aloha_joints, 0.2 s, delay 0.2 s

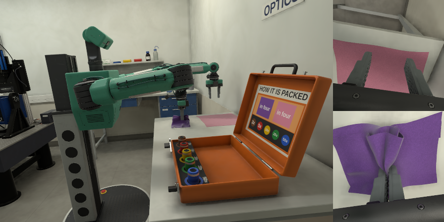R joints 98 10 -102 95 -84 78 -89, 531 61 39, 1 1 -100, 13 99 1, 3. L joints 100 18 -102 42 102 -91 -70, 806 225 132, 0 0 -100, 100 -6 0, 52. Torso joints 511. Base. Camera 333 -1072 360, 8 97 -23, 99 -10 -7
[1.742, 0.311, -1.777, 0.735, 1.789, -1.583, -1.223, 0.47, 1.704, 0.176, -1.781, 1.662, -1.464, 1.361, -1.548, 0.03, 0.511, 0.000, 0.000, 0.000]

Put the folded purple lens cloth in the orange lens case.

[1.742, 0.311, -1.776, 0.736, 1.789, -1.582, -1.223, 0.47, 1.812, 0.234, -1.697, 1.674, -1.354, 1.467, -1.467, 0.05, 0.511, 0.000, 0.000, 0.000]
